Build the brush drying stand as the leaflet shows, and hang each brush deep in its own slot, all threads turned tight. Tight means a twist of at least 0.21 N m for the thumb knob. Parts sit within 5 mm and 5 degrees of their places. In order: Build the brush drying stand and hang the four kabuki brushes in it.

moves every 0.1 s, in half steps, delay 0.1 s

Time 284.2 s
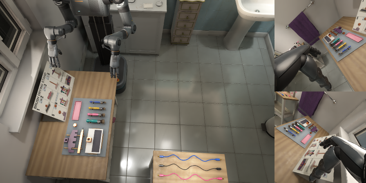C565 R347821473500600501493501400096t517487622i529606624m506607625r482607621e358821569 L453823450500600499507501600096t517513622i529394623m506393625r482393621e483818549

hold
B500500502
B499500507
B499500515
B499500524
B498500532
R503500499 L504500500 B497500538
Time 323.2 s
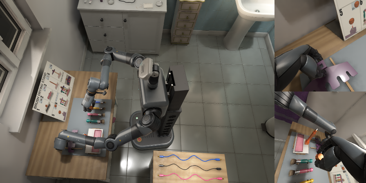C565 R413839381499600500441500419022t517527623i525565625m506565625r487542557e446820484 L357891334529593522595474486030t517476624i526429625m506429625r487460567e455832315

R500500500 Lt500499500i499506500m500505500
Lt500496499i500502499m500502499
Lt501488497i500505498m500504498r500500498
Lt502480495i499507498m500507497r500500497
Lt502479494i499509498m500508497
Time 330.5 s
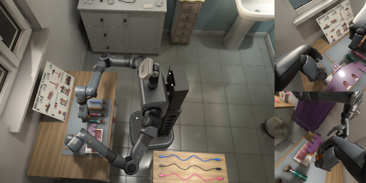C565 R408837363500600500490500400022t517526623i525564624m506565624r486543557e437817465 L396837324521596518595484473046t517485624i526422625m506422625r487460566e485825279

R488494456499462502500 L474492448498534512500
R490494457499462502500 L474492448495534513500
R490494457500462500500 L476492449495534513500
R488496456500464500500 L476492449495534513500
R487498454499464502500 L475492447495534513500
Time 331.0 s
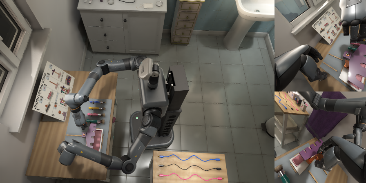C565 R405836350501600500530500404022t517526623i525564624m506565624r486543557e435812446 L388834307514599508581493442046t517485624i526422625m506422625r487460566e480822281

R489504450499470502500 L477492448496534511500
R492510449500476500500 L478492450496534511500
R494514458500486500500 L479494456496530511500
R496514470 L483494465497524510500
R498510487 L489494475499516506500
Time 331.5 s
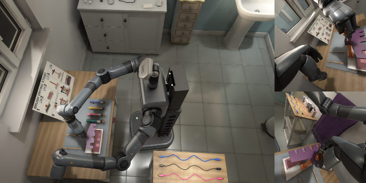C565 R402838336501600500553499415022t517526623i525564624m506565624r486543557e439805424 L381832293504600502559499420046t517485624i526422625m506422625r487460566e472816285

R498502499499500502500 L492496486498512503500
L497498494
hold
hold
Rt501511497i500495499m500496499
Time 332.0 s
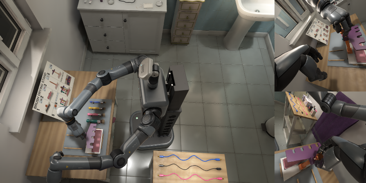C565 R402839335500600499553499415022t517526623i525564624m506565624r486543557e439805422 L378832289501600500551500414046t517485624i526422625m506422625r487460566e468812288

R502500501
R504502498
R505506496502500501500
R507508495 L500500500
R504508498
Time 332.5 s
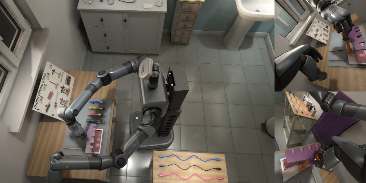C565 R402840334500600500553500415022t517527623i525565625m506565625r486543557e440806422 L378831289501600500551500414046t517485624i526422625m506422625r487460566e468812288

R500510500
R500510500
R500498500
hold
hold
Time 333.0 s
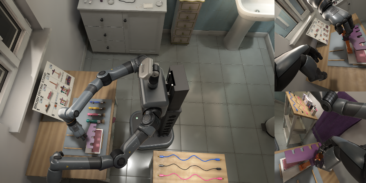C565 R403841334500600500553500415022t517527623i525565625m506565625r486543557e440806422 L379831289501600500551500414046t517485624i526422625m506422625r487460566e468812288

hold
R501500503
hold
hold
R500500500t501510498m500494498
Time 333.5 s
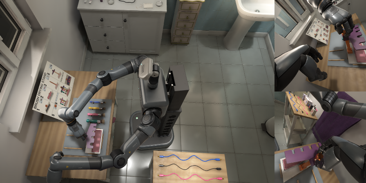C565 R403841334500600500553500415022t517527623i525565625m506565625r486543557e440806422 L378831289501600500551500414046t517485624i526422625m506422625r487460566e468812288

R500498500
R501496503
hold
R500500504
R501504503
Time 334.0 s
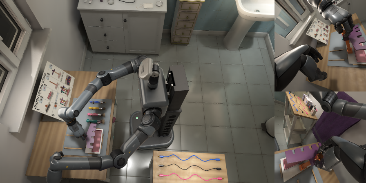C565 R403840334500600500553500415022t517526623i525565625m506565625r486543557e439806422 L378832289501600500551500414046t517485624i526422625m506422625r487460566e468812288

R501508503
R502510501
R500498500
hold
hold
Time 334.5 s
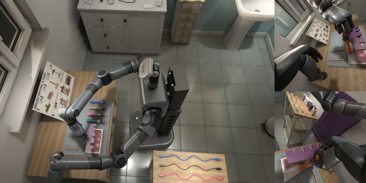C565 R403841335500600500553500415022t517526623i525564624m506565625r486543557e439807423 L379831289501600500551500414046t517485624i526422625m506422625r487460566e468812288

hold
hold
hold
R500498500
R501498498
R501498498
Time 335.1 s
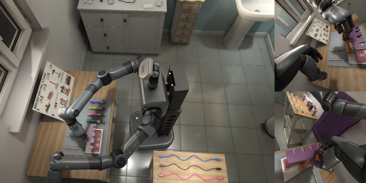C565 R403841335500600500553500415022t517526623i525565625m506565625r486543557e439807423 L378832289501600500551500414046t517485624i526422625m506422625r487460566e468812288

hold
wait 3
R500502500
R500506500
R502508501
R502508501
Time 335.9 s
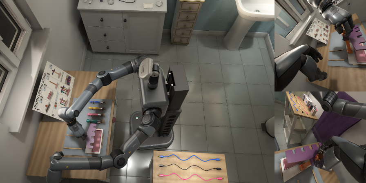C565 R403841334500600500553500415022t517526623i525565625m506565625r486543557e439807422 L378832289501600500551500414046t517485624i526422625m506422625r487460566e468812288

R499508502
R500510500
hold
hold
hold
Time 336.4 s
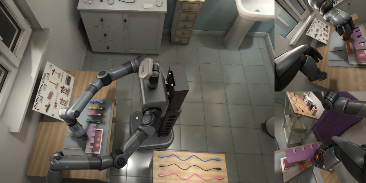C565 R403843334500600500553500415022t517526623i525565624m506565625r486543557e439808423 L378832289501600500551500414046t517485624i526422625m506422625r487460566e468812288

R500500500500518500500
R500500500500540500500t502512498m500494498
R501502503500566500500t502512497
R502502501500588500500
R503502499498600499500i500494498
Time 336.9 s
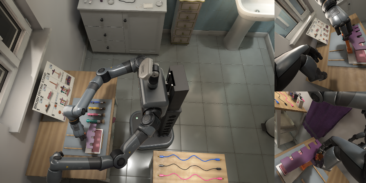C565 R403843334500600501518501402022t517526623i525565624m506565625r486543557e437812431 L378832289501600500552500414046t517485624i526422625m506422625r487460566e468812288

R504502498498604499500
R504502498500606500500
R502502497500608500500
R502502497500610500500
R501502498502610501500e510488439
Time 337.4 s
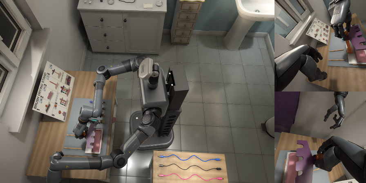C565 R403843334501600500427501431022t517526623i525564624m506565625r486543557e436816439 L378832289501600500551500414046t517485624i526422625m506422625r487460566e468812288

R499502497502610501500e513470425
R502502497502610501500e517440418
R501504498503610499500e526416406
R500504500504604500500t502509498i500496499m500495498e540416405
R500502500503576502500t501504500i500498500m500498500e540440426
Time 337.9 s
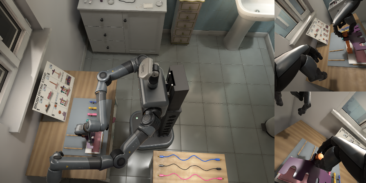C565 R402843334501600499404501527022t517526623i525564624m506565625r486543557e440804420 L378831289501600500551500414046t517485624i526422625m506422625r487460566e468812288

R500502500502546501500t500499500i500501500m500501500e530466451
R501502503501524498500t500499500i500501500m500501500
Rt500498500i500502500m500502500
Rt500498500i500502500m500502500
Rt500496500i500504500m500504500
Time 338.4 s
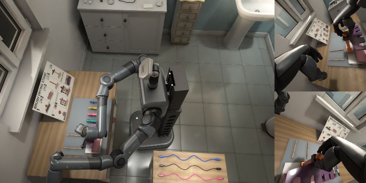C565 R403844334500600500417500556026t517524623i525567624m506567625r486543557e447796408 L378832289501600500552500414046t517485624i526422625m506422625r487460566e468812288

Rt500497500
Rt500499500m500504500r500499502
R500498500500496500500i500502500r500499505
R500498500500476500500r500497506e487474523
R500498500500454500500r500498506
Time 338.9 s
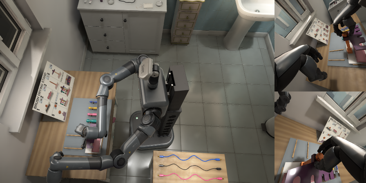C565 R403844333501600500415500552033t517522623i526571624m506572625r487542560e447795408 L378832289501600500552500414046t517485624i526422625m506422625r487460566e468812288

R499496502500426500500i500501500r500499505e464474576
R501500503498402499500r500500504
R502498504499390497500
R501498503499390497500
R500496500498390499500
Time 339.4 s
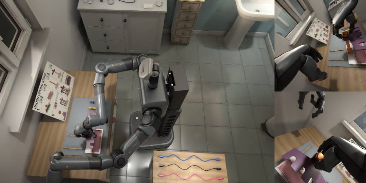C565 R403843334501600501401501483034t517522623i526572624m506572625r487540566e438790429 L378831289501600500551500414046t517485624i526422625m506422625r487460566e468812288

R500496500498392499500
R499496502498398499500
R497496501498404499500
R497498501498410499500
R498498499498410499500
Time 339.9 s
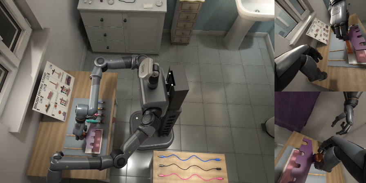C565 R403842334500600501467501406034t517522623i526572624m506572625r487540567e435795443 L378831289501600500551500414046t517485624i526422625m506422625r487460566e468812288

R497498501498410499500
R497500501500410500500
R500500500500418500500t500505500i500496500m500494500e518498420 Le500500500
R501500498500442500500
R500498500499466502500i500496500m500494500
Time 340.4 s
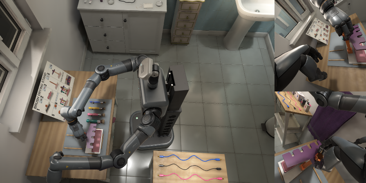C565 R402843334501600500544500410029t517524623i526570624m506569625r487540567e437800429 L378832289501600500552500414046t517485624i526422625m506422625r487460566e468812288

Rt500504500i500496500m500494499
Rt500499500i500496500m500497500
Ri500496500m500500499
Rt501504499i500499500m500498499
Rt501511498i500498499m500496498r500500497
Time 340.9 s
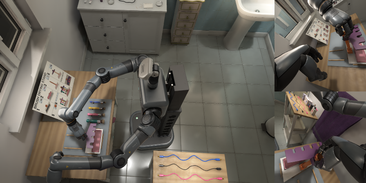C565 R402843334500600500553500415025t517524624i525566625m506565625r487540567e439800424 L378831289501600500551500414046t517485624i526422625m506422625r487460566e468812288

hold
R500498500500516500500r500500497
R500498500500538500500i500496499m500495499r500500497
R502500501500562500500r500500497e480490571
R503500502500582500500t501509498m500494498r500500497
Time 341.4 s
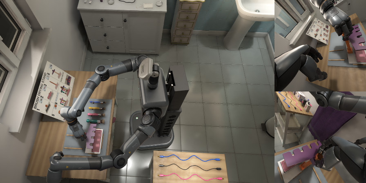C565 R402843334500600501535501406022t517527623i525567624m506565625r487540562e437800429 L378832289501600500551500414046t517485624i526422625m506422625r487460566e468812288

R503500502500588500500t501511498i500495499r500500497
R503500499498588499500t501512497m500493498
R504500498498588499500t502513497r500501497
R503502499500592500500
R501502498500596500500i500495499m500493497
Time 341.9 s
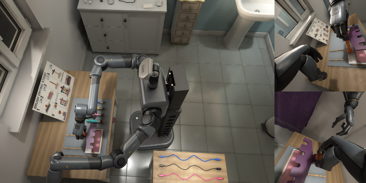C565 R403842334500600501462501407022t516527623i525566624m506565625r487540559e435791443 L378831289501600500551500414046t517485624i526422625m506422625r487460566e468812288

R499502497502602501500r500501499
R499502497502608501500
R499500497501612503500
R497500498502610501500
R498500499502608501500e538504397
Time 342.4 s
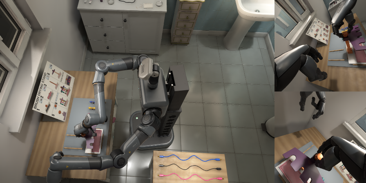C565 R402842334500600499401500489022t516527623i525566624m506564624r487542557e438787430 L378831289501600500551500414046t517485624i526422625m506422625r487460566e468812288

R500500500502602501500t501509498i500496499m500495498r500501500
R500500500503576502500t500503500i500499500m500498500
R502500501503542499500t500499500i500501500m500501500r500499500e530498451
R502500501501500498500t500499500i500502500m500501500r500499500e507478495
R502500501500462500500t501499500i500502500m500502500e483474534
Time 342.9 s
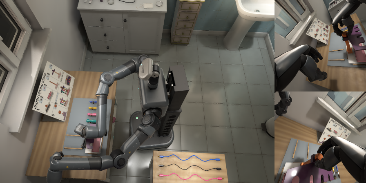C565 R402842333500600500415500552024t516525624i525567625m506566625r487542557e447788409 L378832289501600500552500414046t517485624i526422625m506422625r487460566e468812288

R501502503500428500500t501498500i500503500m500502500
R501502503501404498500t500496500i500504500m500506500r500500502
R502500504501392498500t500496500m500506500r500499505
R503498502498390499500t500498500m500504500r500498506
R502498501498388499500r500499506
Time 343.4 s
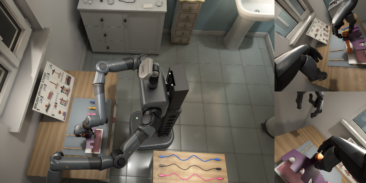C565 R402843334500600501403500476034t517522624i526572625m506572625r487541560e439784427 L378832289501600500551500414046t517485624i526422625m506422625r487460566e468812288

R501500503498390499500r500500505
R499500502498402499500e491520548
R497498501498410499500r500500502
R498496499498414499500
R498498499498416499500r500500501
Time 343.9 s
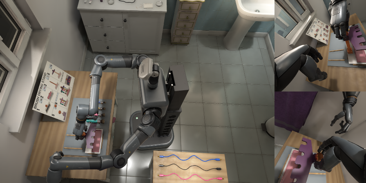C565 R403843334500600501463501407034t517521624i526572625m506572625r487540566e435789443 L378832289501600500551500414046t517485624i526422625m506422625r487460566e468812288

R497498501500414500500
R497498501500412500500
R498500499500414500500t500504500i500497500m500497500
R500500500500432500500t500506500i500495500m500495500
R502500501500460500500m500495500
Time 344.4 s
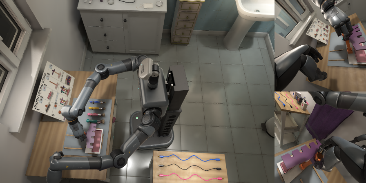C565 R402843334500600500534500406033t517522624i526571625m506572625r487540567e436799431 L378832289501600500552500414046t517485624i526422625m506422625r487460566e468812288

R502500501502498501500t500505500i500495500m500495500
R499500502502532501500t500499500i500499500m500495500
R498500503500564500500m500495500
R501500503499584502500t501504499i500498499m500499499e483472582
R504500500499590502500t502511498i500495499m500498499r500500498
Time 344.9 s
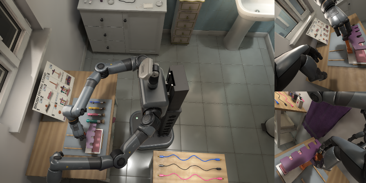C565 R402843334500600501518501402025t516524624i525568625m506564625r487540567e436799433 L378832289501600500552500414046t517485624i526422625m506422625r487460566e468812288

R505500499500588500500t502515497i499493499m500496498r500500497
R504500498498588499500t502515496m500494497e501470519
R501500498499592502500i499492498m500493497r500500497
R501500498499596502500r500500497
R501500498500602500500t502513497
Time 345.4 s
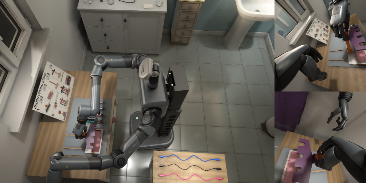C565 R402843334500600501437501422021t516528623i525567625m506565624r487540563e435790443 L378831289501600500551500414046t517485624i526422625m506422625r487460566e468812288

R499500497500608500500r500500497
R499500497501610503500e522488413
R498500499502610504500
R498500499502608501500m500494498r500501497
R498500499502600501500t502510498i500495499m500496499r500500498e547510398
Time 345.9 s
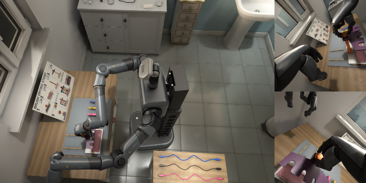C565 R402843334500600500400500502021t515527624i525566625m506564624r487540560e440787424 L378832289501600500551500414046t517485624i526422625m506422625r487460566e468812288

R500500500502572501500t501503500i500499500m500499500r500500501
R502500501502538501500t500499500i500501500m500501500e527496456
R501500503501496498500t500499500i500501500m500501500e504482498
R501500503501460498500t500498500i500502500m500502500e483474538
R501500503500424500500t500498500i500503500m500502500
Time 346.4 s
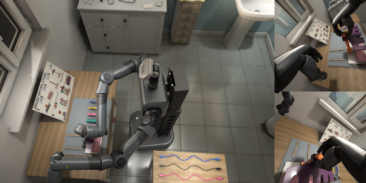C565 R402843333500600500411500545025t515525624i525568625m506566625r487541560e447787410 L379832289501600500552500414046t517485624i526422625m506422625r487460566e468812288

R502500501500400500500t500495500i500505500m500506500r500500501
R503500502499392497500t501496500i500503500r500499504
R503500502499390497500t501498500r500499505
R502500501498388499500t501500500m500501500r500500505
R502498501498392499500
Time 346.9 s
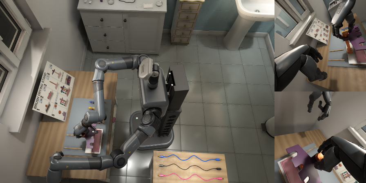C565 R403843334500600501411501454034t516521624i526572625m506572625r487540564e438785433 L378831289501600500551500414046t517485624i526422625m506422625r487460566e468812288

R499498502498402499500
R499498502498412499500r500500501
R497498501498414499500
R498498499498414499500
R498498499498414499500
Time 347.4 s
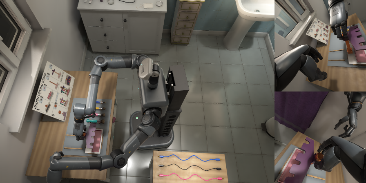C565 R402843334500600501480501402034t516522624i526572625m506572625r487540567e435792443 L378831289501600500551500414046t517485624i526422625m506422625r487460566e468812288

R497498501500412500500
R499500502500414500500t500504500i500495500m500496500
R503500499500436500500t500506500i499494500m500495500
R501500498500460500500i499494500m500495500
R499498502501480503500t500505500i499493500m500495500
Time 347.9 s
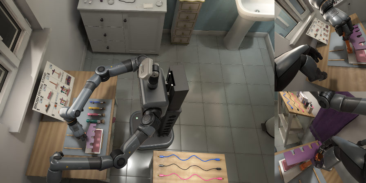C565 R402843334501600500545500411028t516524624i525569625m506569625r487540567e437800427 L378832289501600500552500414046t517485624i526422625m506422625r487460566e468812288

Rt501500500i500498500m500495500
R499500502500500500500t501503499i500497499m500498499
Rt501509497i500496498m500498498r500500498
Rt501515496i499493498m500496498r500500497
Rt501515496m500495498
